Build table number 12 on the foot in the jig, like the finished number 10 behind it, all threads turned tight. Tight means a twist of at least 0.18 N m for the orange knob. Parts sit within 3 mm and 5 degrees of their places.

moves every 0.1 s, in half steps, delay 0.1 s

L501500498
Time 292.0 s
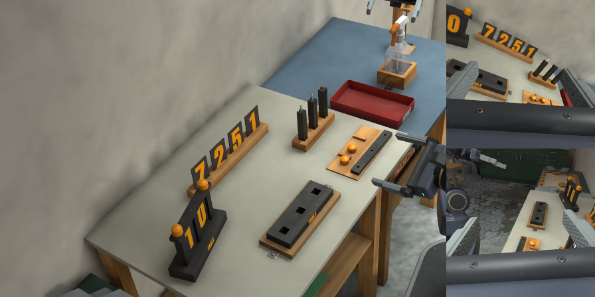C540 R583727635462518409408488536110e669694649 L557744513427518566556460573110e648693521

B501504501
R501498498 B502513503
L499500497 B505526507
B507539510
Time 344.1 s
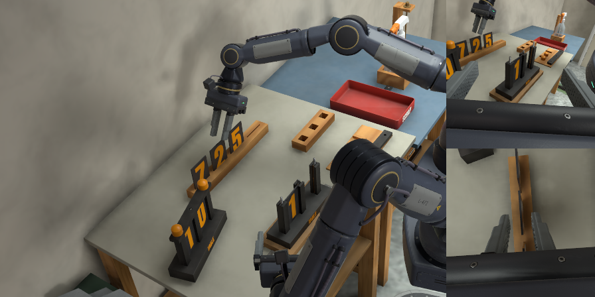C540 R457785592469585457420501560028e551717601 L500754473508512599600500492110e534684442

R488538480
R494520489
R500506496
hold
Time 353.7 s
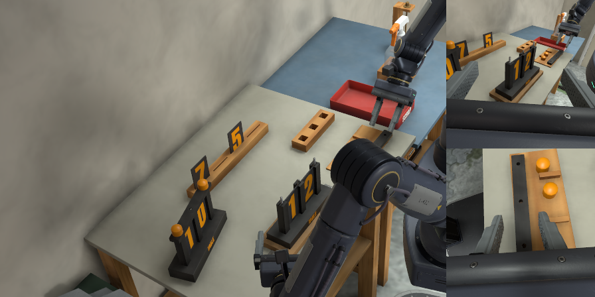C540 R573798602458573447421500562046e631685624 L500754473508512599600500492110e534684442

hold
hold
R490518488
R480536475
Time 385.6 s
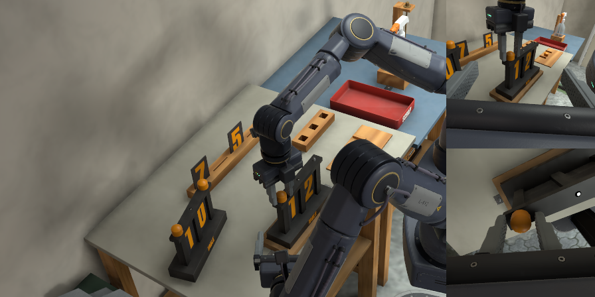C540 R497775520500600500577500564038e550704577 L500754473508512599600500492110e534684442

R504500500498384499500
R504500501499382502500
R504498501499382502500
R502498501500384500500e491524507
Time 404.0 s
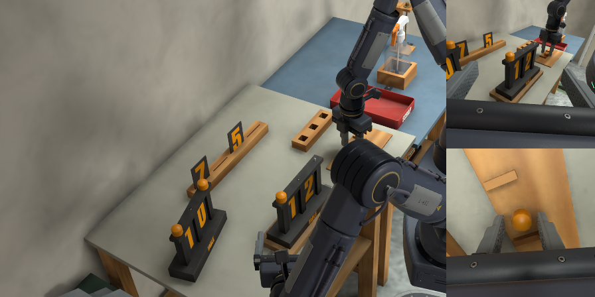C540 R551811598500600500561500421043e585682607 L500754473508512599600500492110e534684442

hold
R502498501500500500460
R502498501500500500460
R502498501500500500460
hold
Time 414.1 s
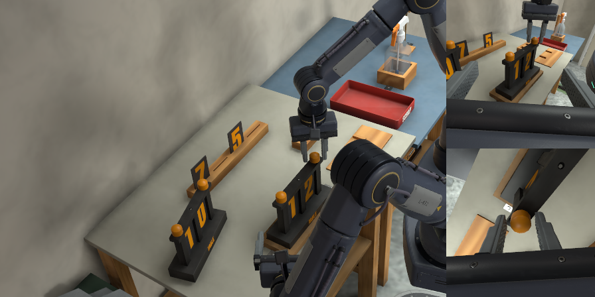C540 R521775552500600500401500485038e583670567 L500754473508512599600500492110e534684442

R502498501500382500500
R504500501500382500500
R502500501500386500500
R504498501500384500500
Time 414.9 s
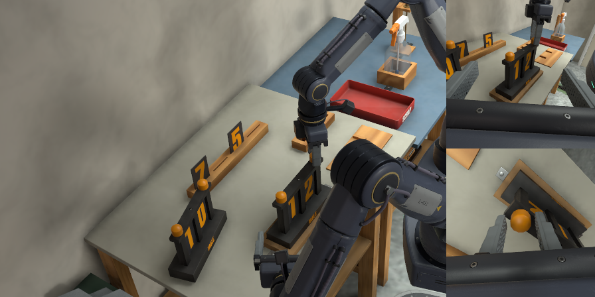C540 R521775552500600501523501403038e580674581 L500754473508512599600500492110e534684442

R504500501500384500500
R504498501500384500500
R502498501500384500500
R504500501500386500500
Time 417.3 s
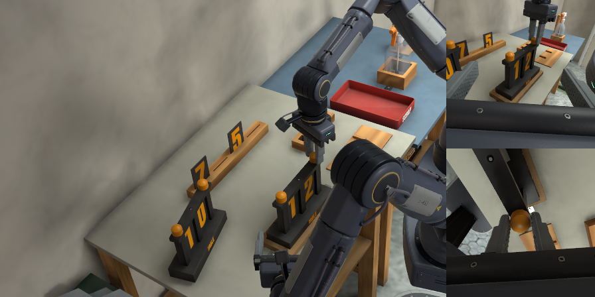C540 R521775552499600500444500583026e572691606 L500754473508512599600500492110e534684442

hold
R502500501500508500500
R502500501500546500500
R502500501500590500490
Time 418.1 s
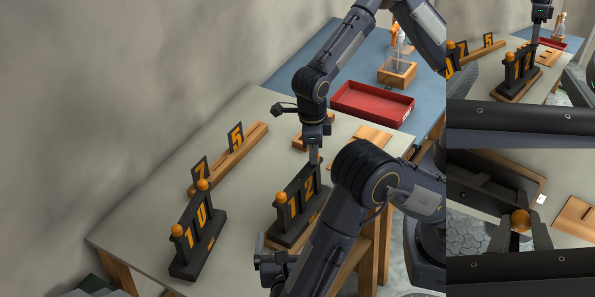C540 R521775552500600500524500597026e574686601 L500754473508512599600500492110e534684442

R502500501499618502500
R502500501499618502500e508482479
R502500501499618502500
R502500501499618502500
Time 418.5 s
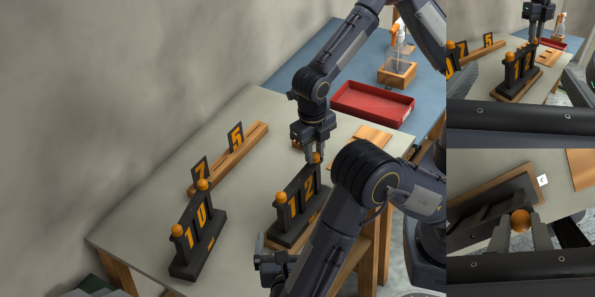C540 R521775552500600500589500547026e576682596 L500754473508512599600500492110e534684442

R502500501499616502500
R502500501499618502500
R502500501499616502500
R502500501499620502500
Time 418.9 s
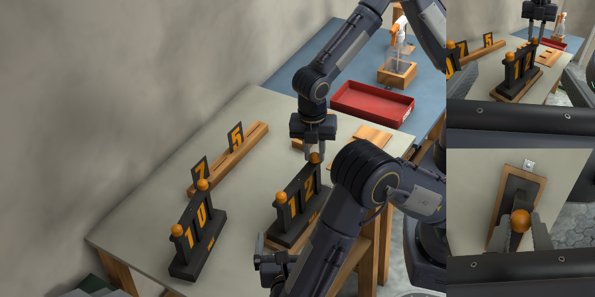C540 R521775552500600500594500466026e578678590 L500754473508512599600500492110e534684442

R501500503502618501500
R501500503502620501500
R501500503502616501500
R503500503502616501500
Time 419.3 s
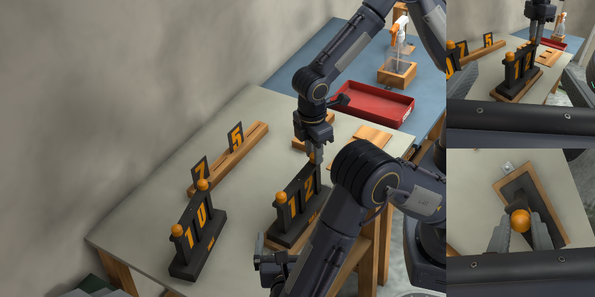C540 R521775551500600500537500407026e579675583 L500754473508512599600500492110e534684442

R504500501502616501500
R504500501502616501500
R504500501502618501500
R504500501500618500500
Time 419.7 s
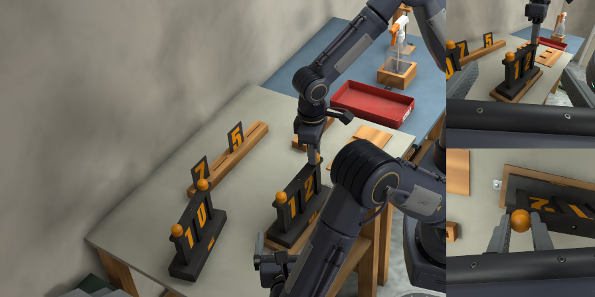C540 R521775551500600500456500410026e581672577 L500754473508512599600500492110e534684442

R504500501500618500500
R504500501500618500500
R504500501500616500500
R504500501500618500500
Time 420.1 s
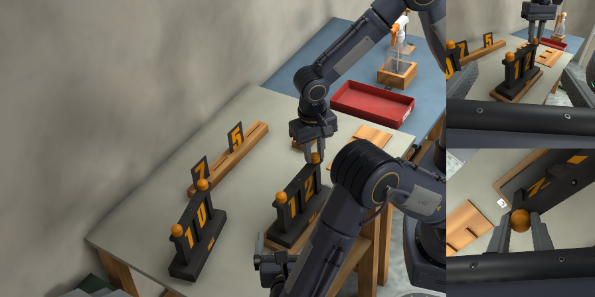C540 R521775552500600500404500473026e583670569 L500754473508512599600500492110e534684442

R502500501501618498500
R502500501500618500500
R502500501500618500500
R504500501500610500500
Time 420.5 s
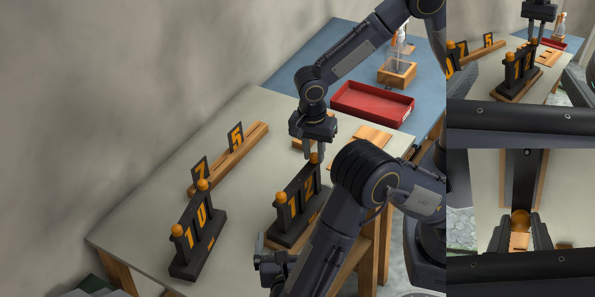C540 R521775552500600500415500553026e584670561 L500754473508512599600500492110e534684442

R502500501500572500500
R502500501500528500500
hold
hold
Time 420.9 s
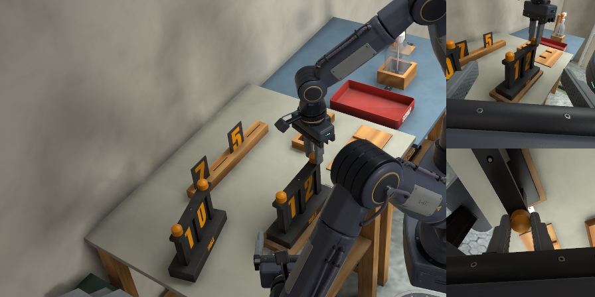C540 R521775552500600500445500583026e584670555 L500754473508512599600500492110e534684442

R504500501499500502512
hold
hold
hold
hold
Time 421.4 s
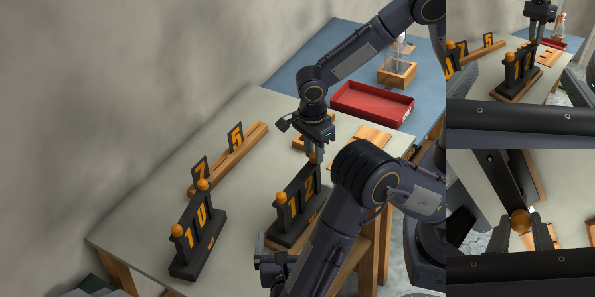C540 R521775552499600500445500583034e585670555 L500754473508512599600500492110e534684442

R502498501
R502498501500492500500
R502498501500454500500
R504498501500412500500
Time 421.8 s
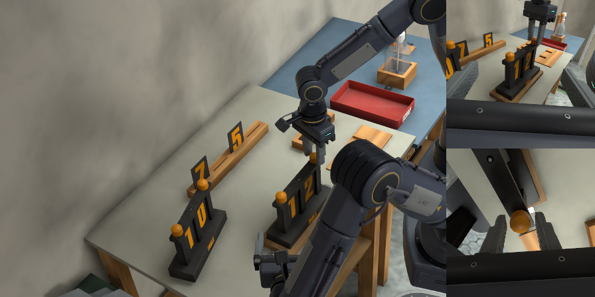C540 R521775552500600500443500582038e585670555 L500754473508512599600500492110e534684442

R504498501500390500500
R504500501500386500500
R502500501500386500500
R502498501500386500500
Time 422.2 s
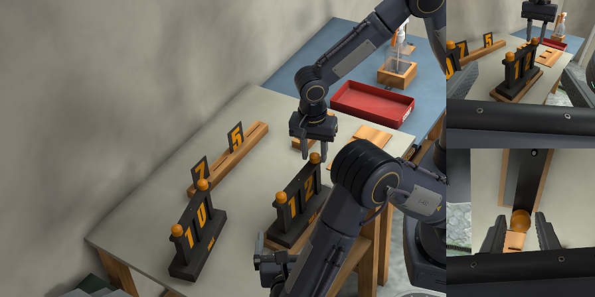C540 R521775552500600500403500526038e584670562 L500754473508512599600500492110e534684442

R502498501500384500500
R504498501500386500500
R504500501500384500500
R504500501500384500500
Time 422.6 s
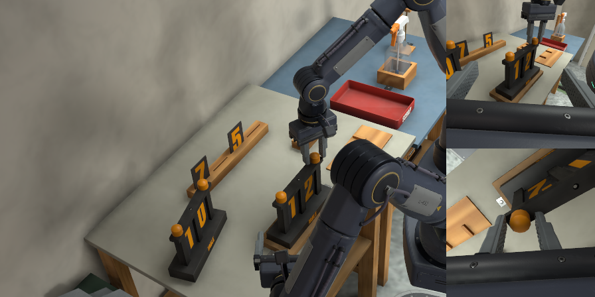C540 R521775552500600500415500447038e582671570 L500754473508512599600500492110e534684442

R502498501500386500500
R502498501500386500500
R502498501500384500500
R504500501500384500500
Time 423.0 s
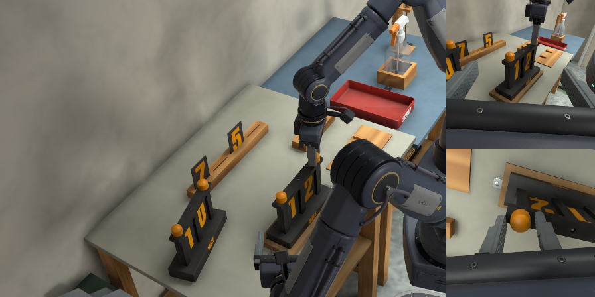C540 R521775552499600500481500402038e581672578 L500754473508512599600500492110e534684442

R502500501500384500500e489516539
R502500501500384500500
R502498501500384500500
R504498501500382500500
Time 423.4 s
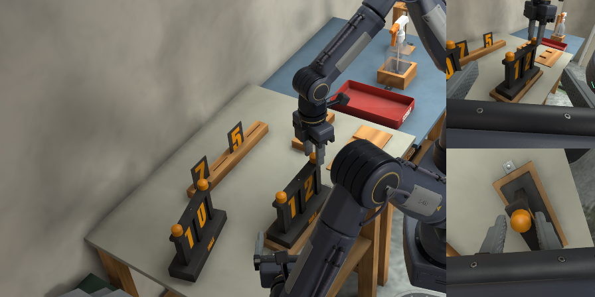C540 R521775552499600500559500419038e579675585 L500754473508512599600500492110e534684442

R504500501500382500500
R504500501500386500500
R502500501500384500500
R502498501500386500500
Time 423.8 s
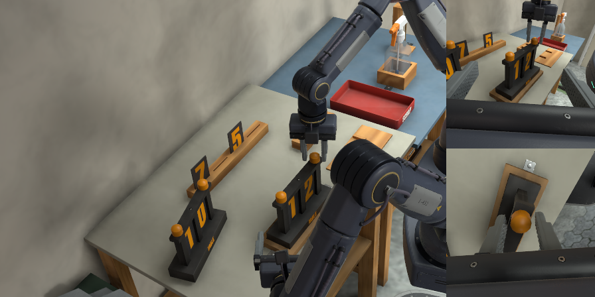C540 R521775552500600500599500490038e577678591 L500754473508512599600500492110e534684442

R503498499500384500500
R504498500500386500500
R504500501499386502500
R504500501500386500500
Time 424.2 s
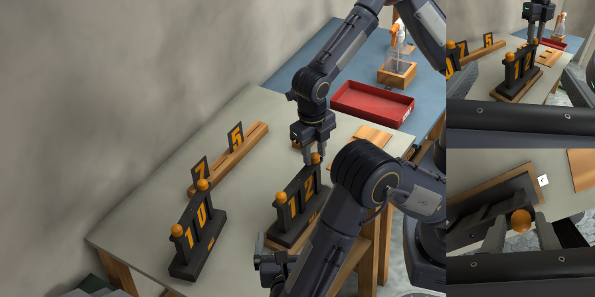C540 R521775551500600500575500566038e575682597 L500754473508512599600500492110e534684442

R502500501500384500500
R502498501500384500500
R502500501500384500500
R504498501500388500500
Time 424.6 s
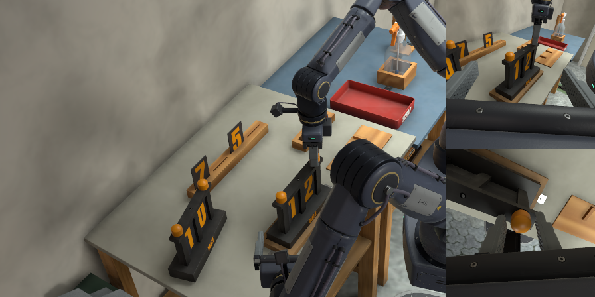C540 R521775552500600500504500600038e573687602 L500754473508512599600500492110e534684442

R502498501500420500500
R504498501500452500500e494518515
R502500501500478500500
hold
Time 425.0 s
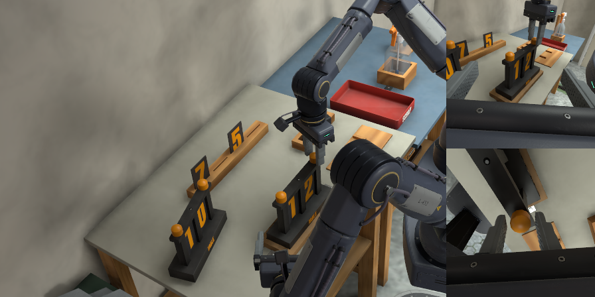C540 R521775551500600500447500585038e572691606 L500754473508512599600500492110e534684442

hold
R504498500498500499482
hold
hold
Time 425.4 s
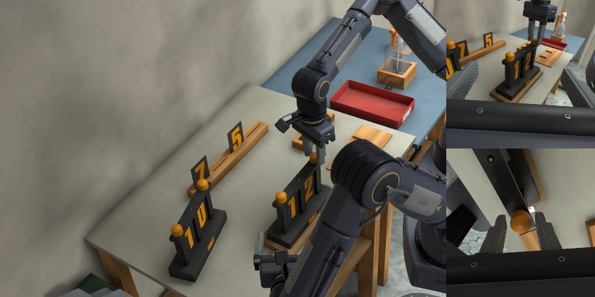C540 R521775552500600500444501583038e571692607 L500754473508512599600500492110e534684442

hold
hold
hold
R502498501501508503500
R502498501501548503500
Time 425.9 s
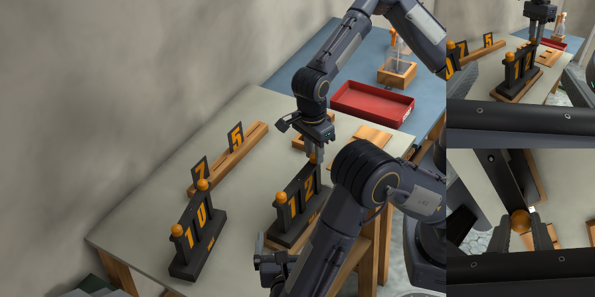C540 R521775552501600499444501583026e571692607 L500754473508512599600500492110e534684442

R501498503500590500490
R501500503500612500500
R502498501502618501500
R504498501502620501500
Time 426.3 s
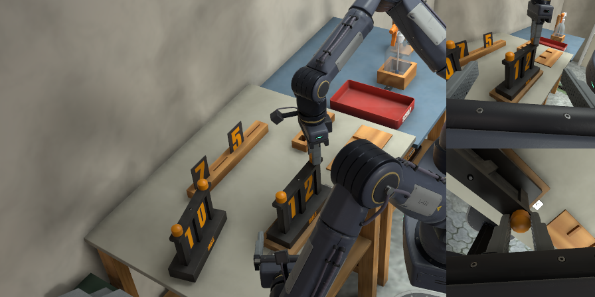C540 R521775552500600499492501600026e573688604 L500754473508512599600500492110e534684442

R504498501500618500500
R503500503500618500500
R504500501500618500500
R504498501500616500500
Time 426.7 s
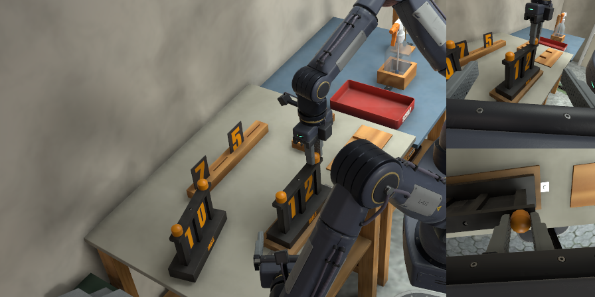C540 R521775552499600499570501571026e576683598 L500754473508512599600500492110e534684442

R502498501500618500500
R502498501500618500500
R502498501500616500500
R504498501500620500500
